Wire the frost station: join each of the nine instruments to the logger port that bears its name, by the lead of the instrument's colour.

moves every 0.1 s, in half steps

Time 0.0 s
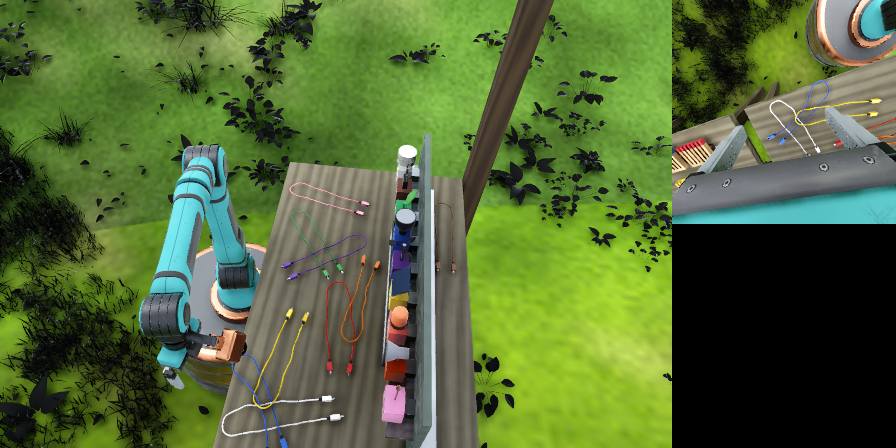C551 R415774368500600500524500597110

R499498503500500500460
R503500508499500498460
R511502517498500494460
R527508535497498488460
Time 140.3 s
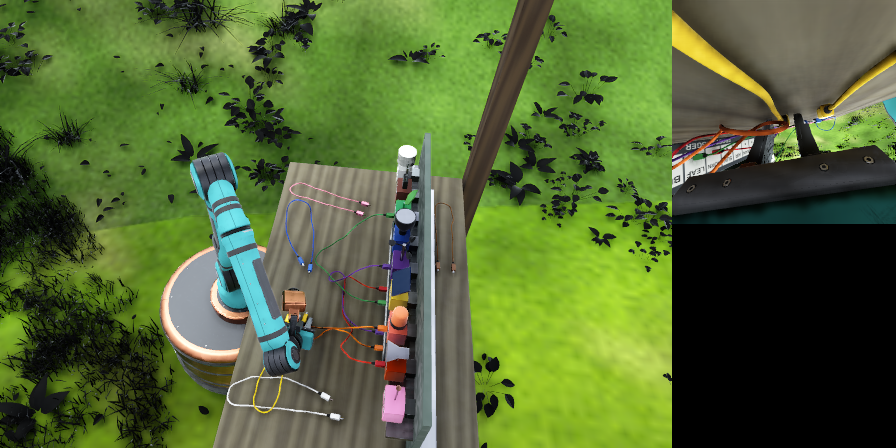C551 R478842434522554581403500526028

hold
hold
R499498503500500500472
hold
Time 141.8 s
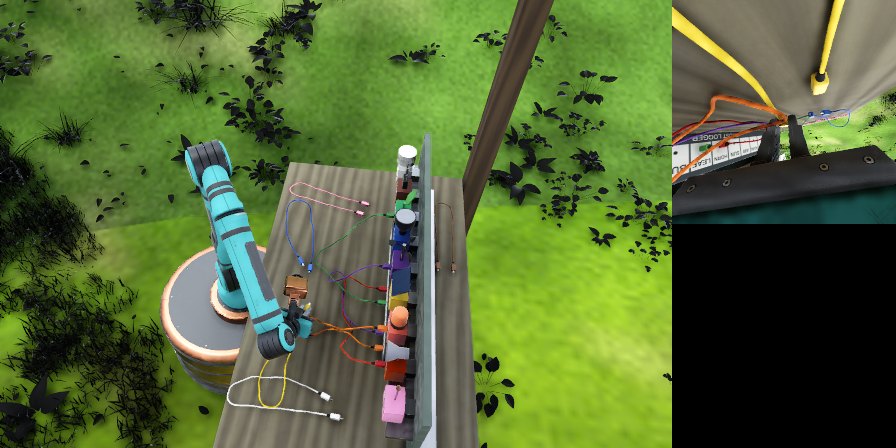C551 R480835441533559574409499542013

R519468590485560507500
R525468591487564506500
R533466588490564506500
R543462586493566504500
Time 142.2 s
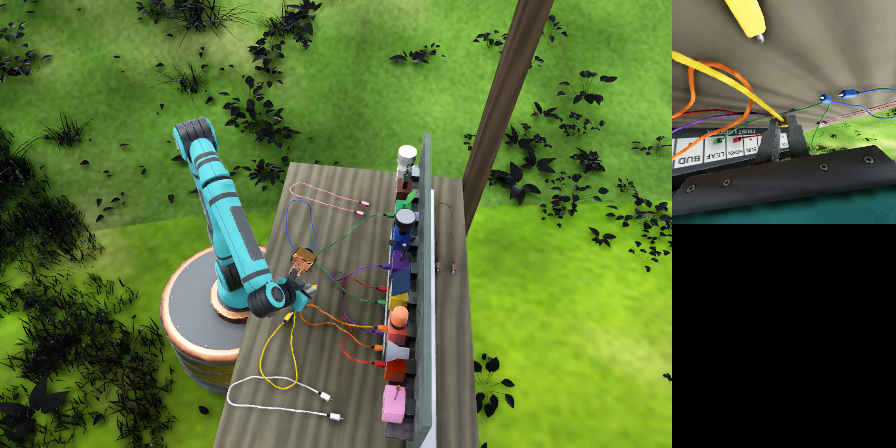C551 R485830456554566553430499571013

R553458580497566502500
R560458571497564499500
R563462562499560498500
R567470545499556498500
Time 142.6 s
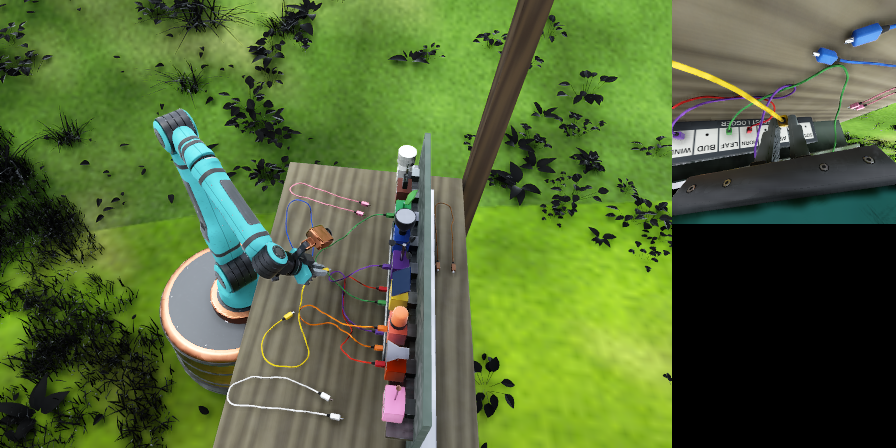C551 R495823469568568528462500592013

R570478531499554498500
R578484519501554497500
R590494507500552496500
R603504498499548491500
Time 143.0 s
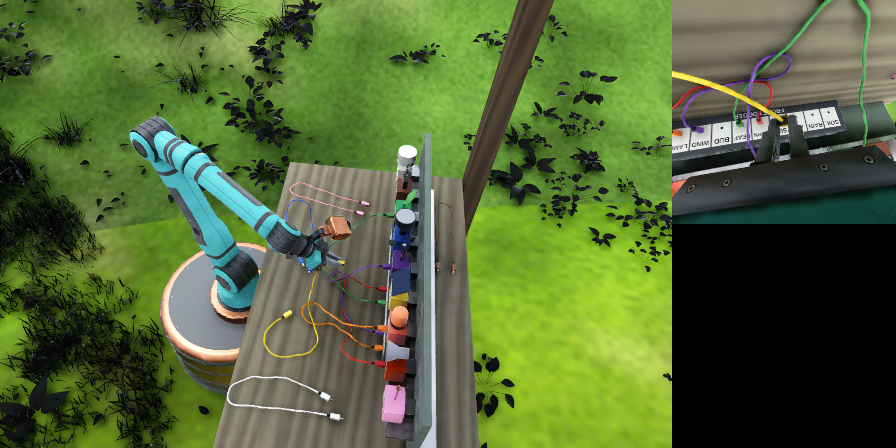C551 R508820474573568505494499600013

R610518494498538485500
R611528491499526479500
R601538490498512478500
R589542491499504479500
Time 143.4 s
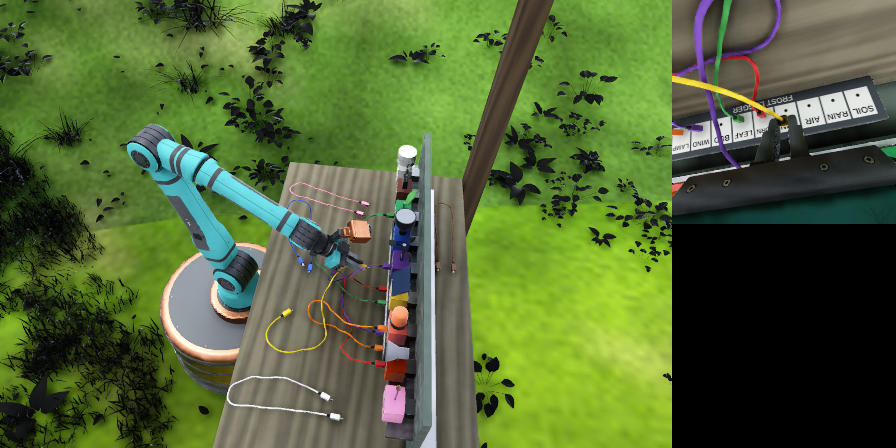C551 R527825472579560491512500599013

R573544492496500483500
R555540493497502488500
R535530495
R518520498
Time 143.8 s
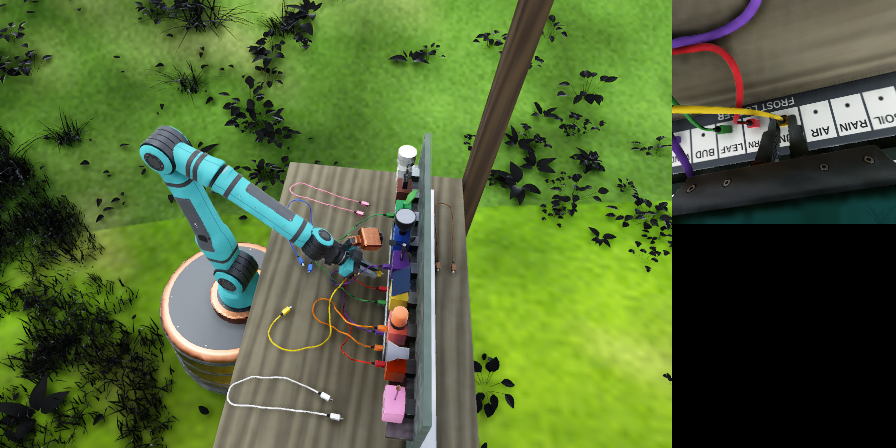C551 R538832471584553489513500599013

R506510498
hold
hold
hold
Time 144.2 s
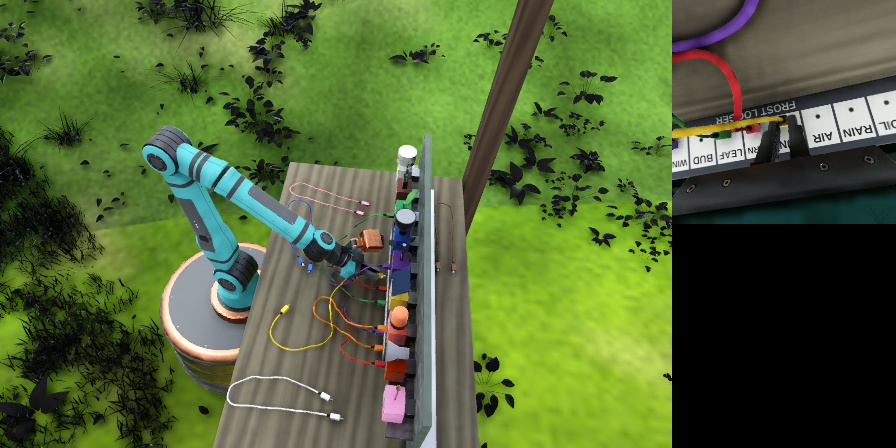C551 R539834471584553489513500599013

hold
hold
hold
R497496499
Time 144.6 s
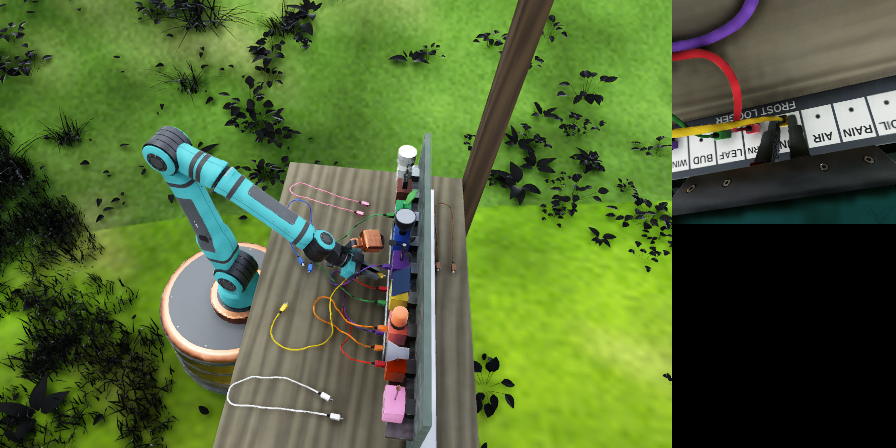C551 R539834471584553489513500599013

hold
hold
hold
R500498500
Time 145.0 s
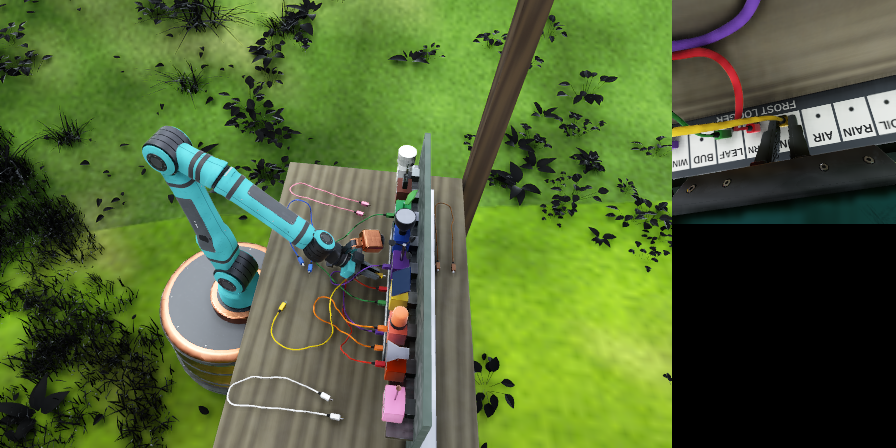C551 R539834470584553489513500599013

R503498501
R507498500500498500500
R512498500
R513498499
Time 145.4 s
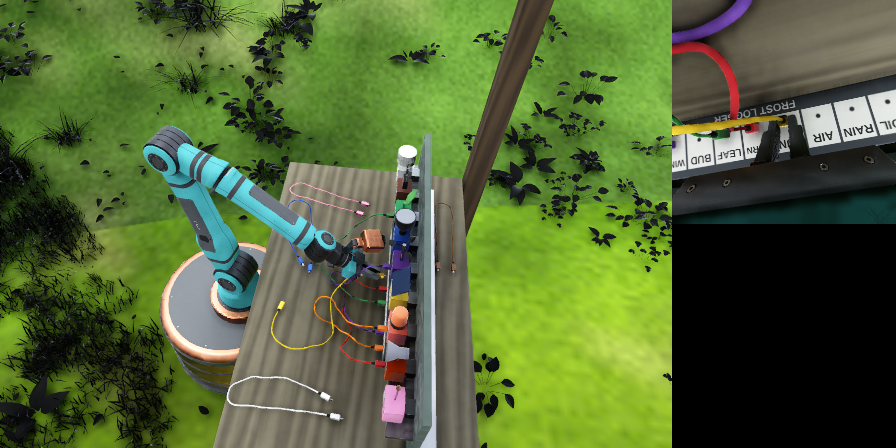C551 R540834470584553489512500599013

R512498497502500499500
R511498498
R511498498
R513496499
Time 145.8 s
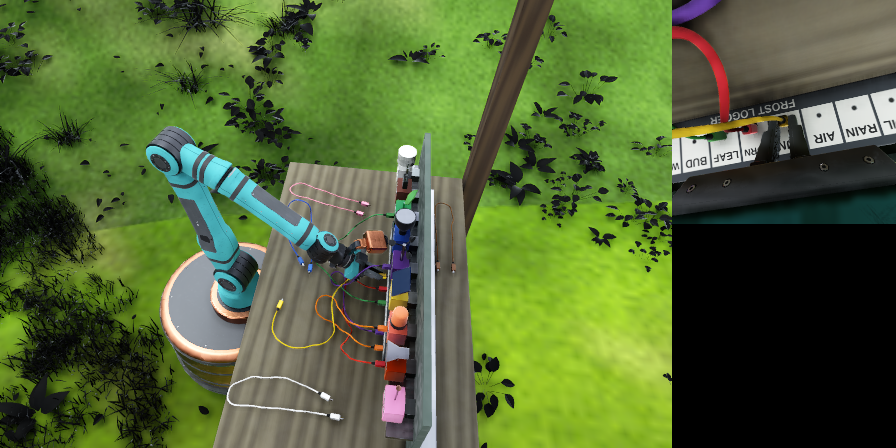C551 R542834470584553490512499599013

R515496498
R518496498
R519496497
R519496497
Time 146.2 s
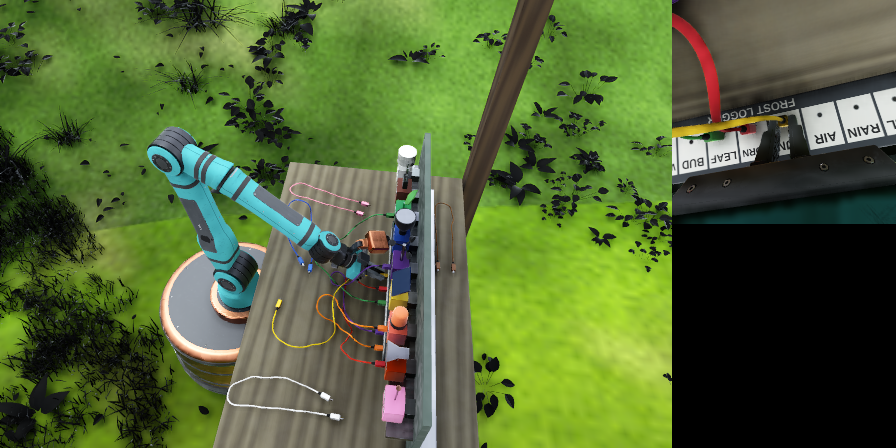C551 R543834470584554490512499599013

R500498500500500500500
R500498500499500498500
hold
hold
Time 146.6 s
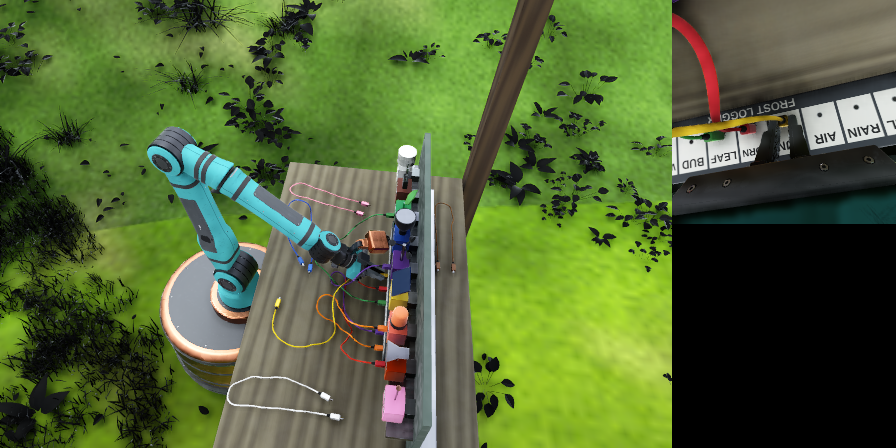C551 R543834470584554490512500599013

hold
hold
R498498501
hold
hold
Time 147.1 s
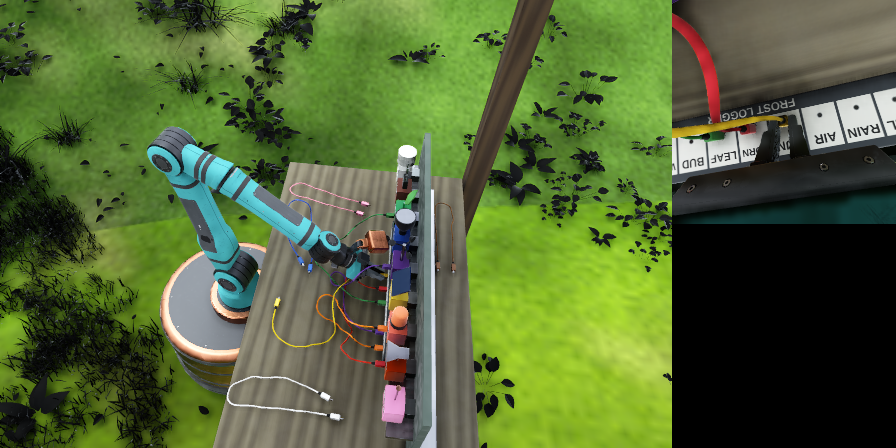C551 R543834470584554490512500599013

hold
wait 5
R498498501500500500515
hold
hold
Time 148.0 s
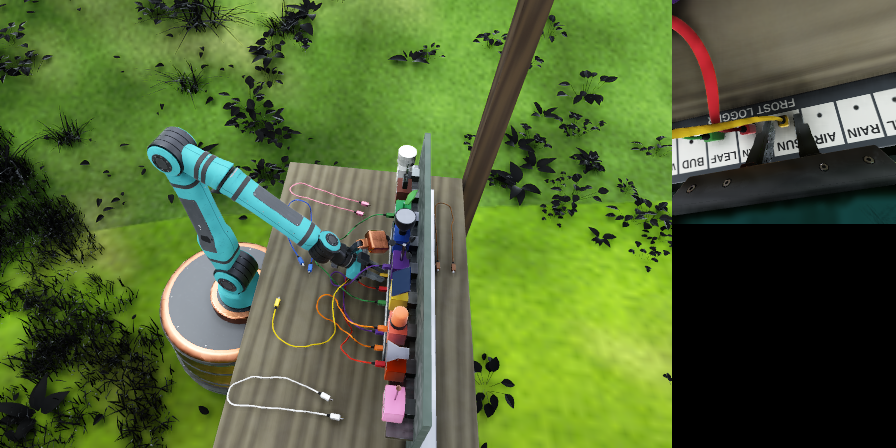C551 R543834470584554490512500599028

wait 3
R497496499
R494492499
R488484500
R476474503
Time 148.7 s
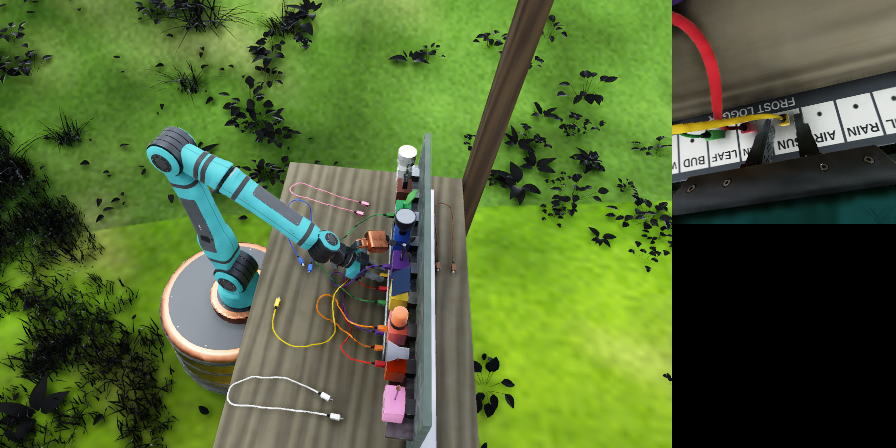C551 R543833470584554490512500599028

R461464506500500504500
R446458508501500509500
R436454508501500513500
R421456506502498518500
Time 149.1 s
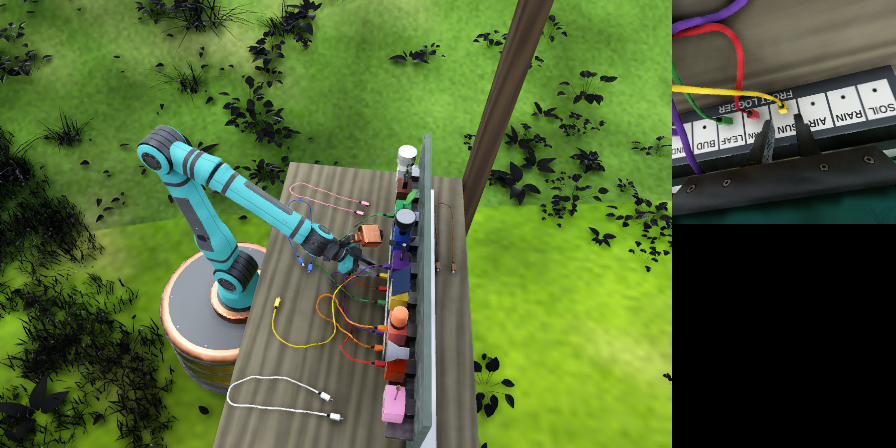C551 R535826471582557490512500599028

R408456501501492521500
R396462493501482521500
R393470485501470516500
R401484478499462510500
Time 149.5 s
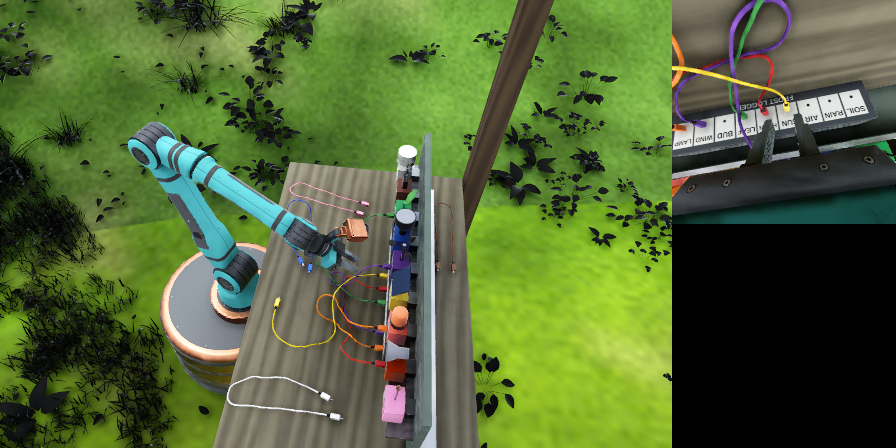C551 R518820470575566498503500600028

R410494474499456503500
R417500470500454500500
R417500467502452499500
R414500465502450499500
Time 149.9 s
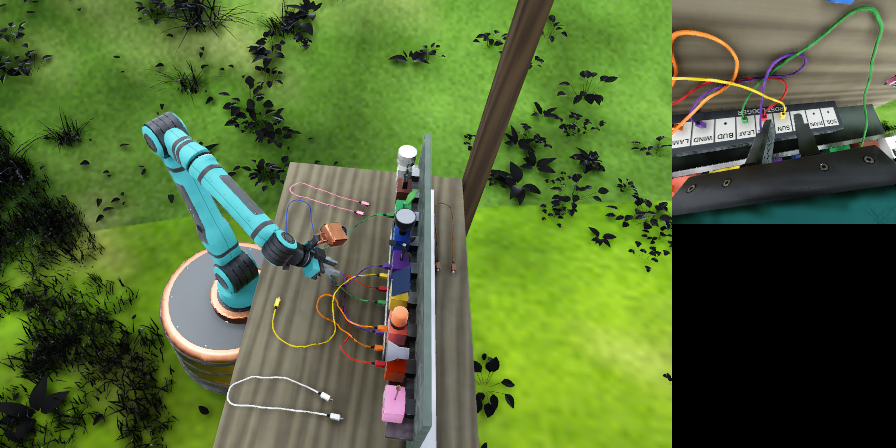C551 R502819466572567517477500597028

R407502462501446497500
R398502459501442497500
R391504456502438499500
R387502453502436499500
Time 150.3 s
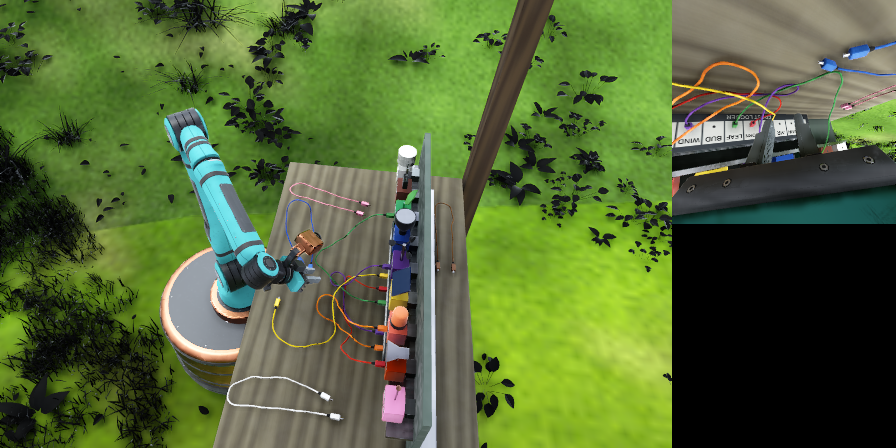C551 R485820459564566540446501584028

R387504453503434498500
R387502453503434498500
R395510458505438497500
R408520464507446496500
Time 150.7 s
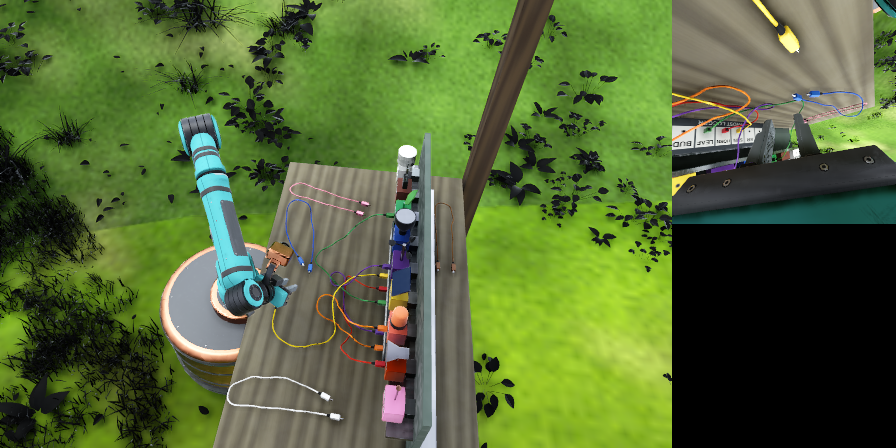C551 R465820452545565562419501558028

R431534473511460495500
R455544481511474495500
R476544492511484495500
R491536496510492496500
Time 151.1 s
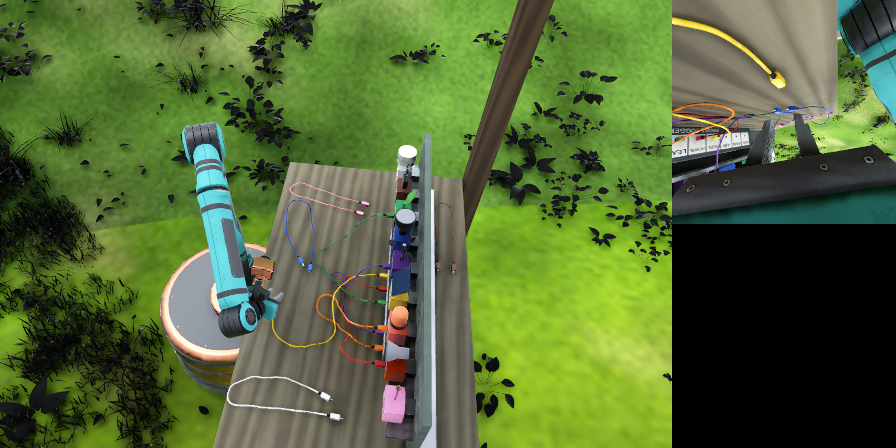C551 R455827448534559573409500542028

R497524499
hold
hold
hold
hold
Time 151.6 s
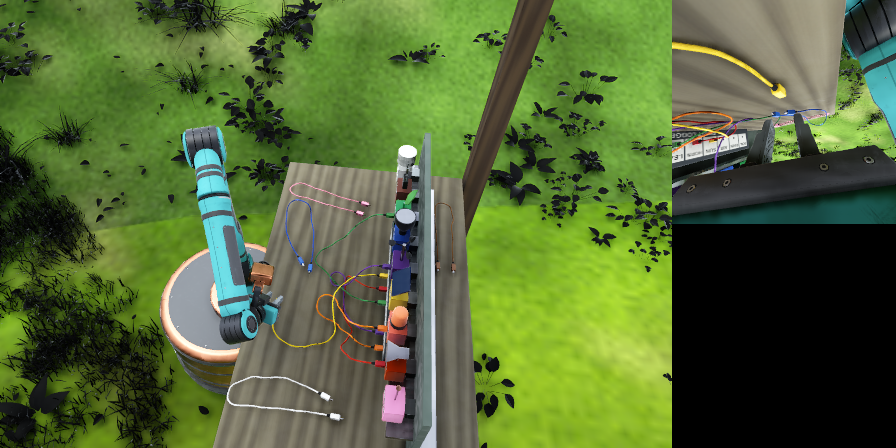C551 R455831447533557575409500540028

R498504501
R498514501499502498500
R497528502499504498500
R498538504
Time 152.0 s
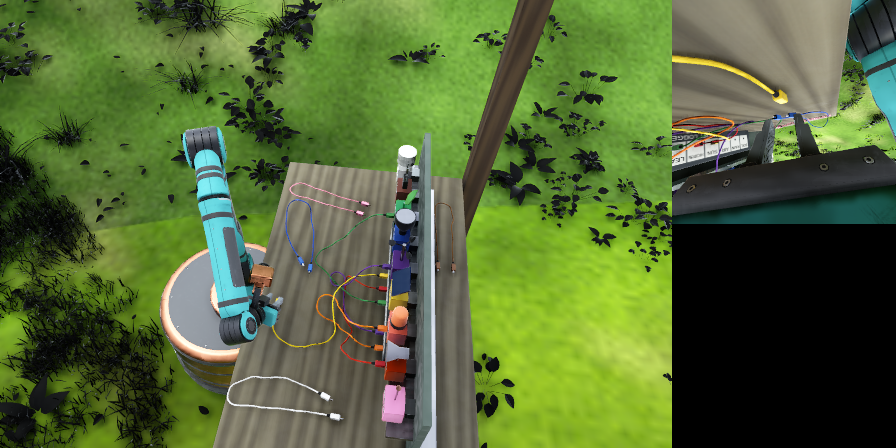C551 R455834447535557575409500542028

R498544504498504501500
R499542503
R498532501
R498520501
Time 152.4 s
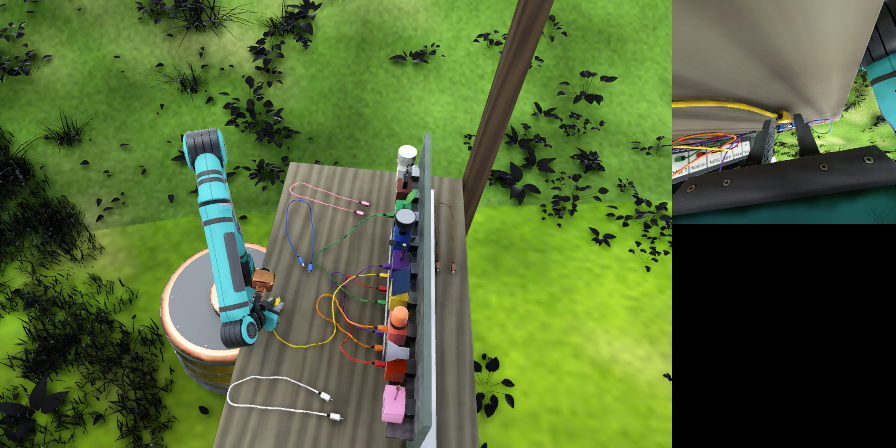C551 R455841447535557574410500543028

R498510501
hold
hold
hold
R499498503499500498472
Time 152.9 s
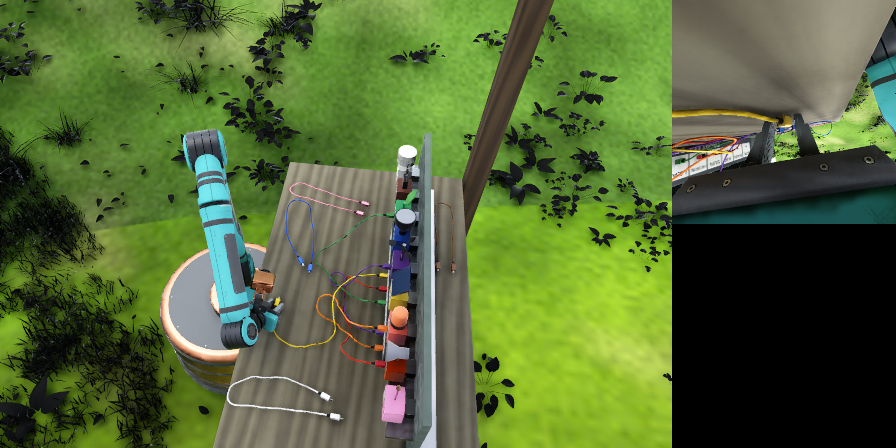C551 R455842447535557574410500543028

hold
hold
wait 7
R499490503
R499478503
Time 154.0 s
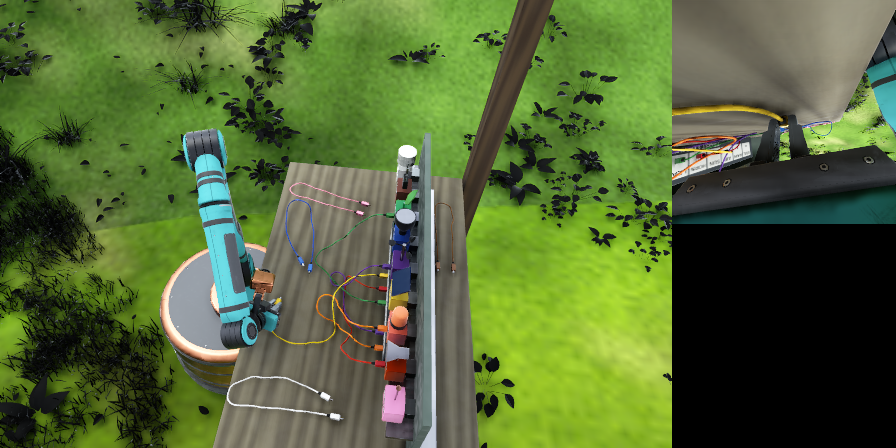C551 R455842447536557574410501543013

R499454503497500502500
R501432502493502504500
R512410500490508506500
R528396496489518505500
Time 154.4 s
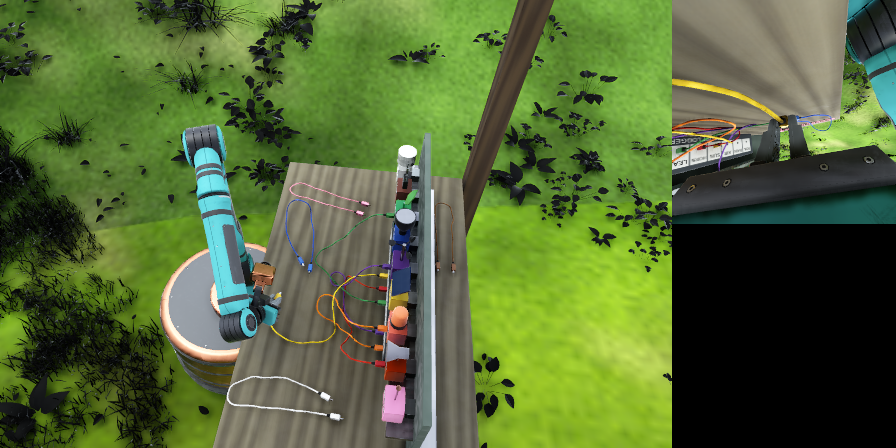C551 R456832447535561571410500544013

R554394492490532504500
R576396485492546503500
R595404482495558503500
R606408477497566502500
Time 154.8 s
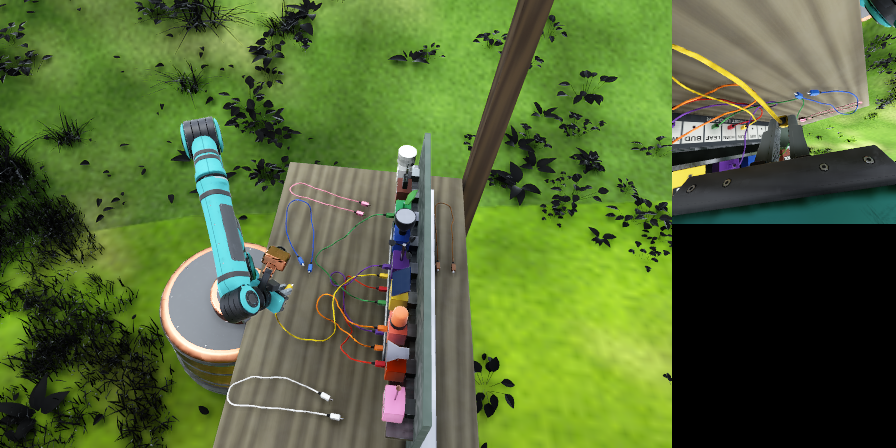C551 R467814445548566558423500564013

R612420478497570499500
R613432476497570499500
R614452475497570499500
R614468475499570498500
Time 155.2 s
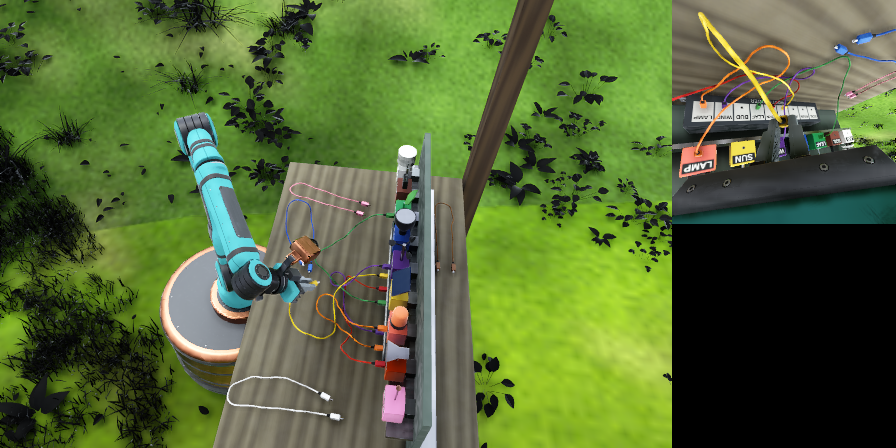C551 R487802441565568534455499589013

R614484475498572497500
R613494476498570497500
R613498476497562492500
R614502477498552489500
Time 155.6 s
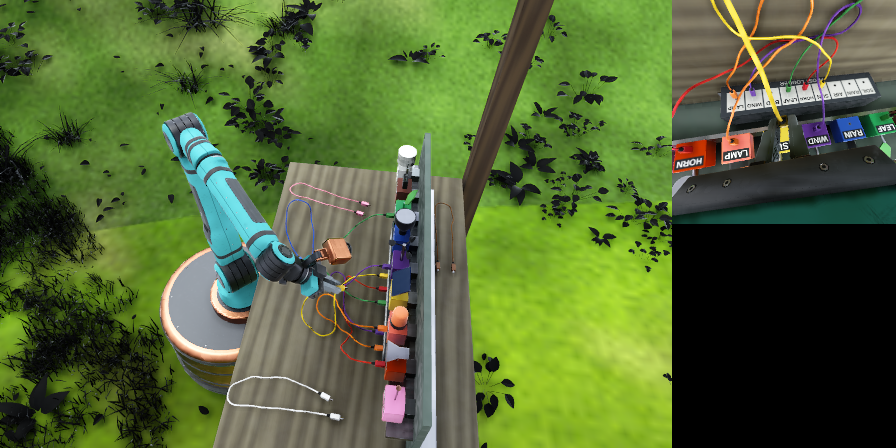C551 R507800436574567504494500600013

R613504480498538482500
R608506483499524479500
R594506487497512481500
R576504489498506485500
